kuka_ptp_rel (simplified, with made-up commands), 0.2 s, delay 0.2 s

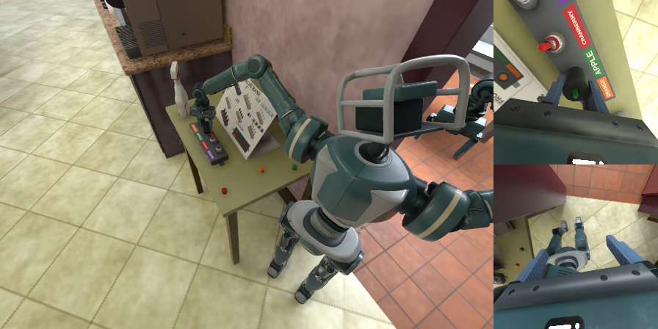R joints 133 43 -85 118 -45 103 -98, 278 -139 360, -1 0 -100, 0 -100 0, 110. L joints 146 59 86 74 45 58 -92, 7 738 90, 0 0 -100, -47 88 0, 42. Torso joints 494. Base. Camera -535 -18 907, 47 41 -78, 66 -75 1

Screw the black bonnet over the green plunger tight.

L: PTP_REL {A1 2.46, A2 -0.08, A3 -0.34, A4 -0.01, A5 -2.43, A6 -0.82, A7 -22.23}
L: GRIP(37.1)
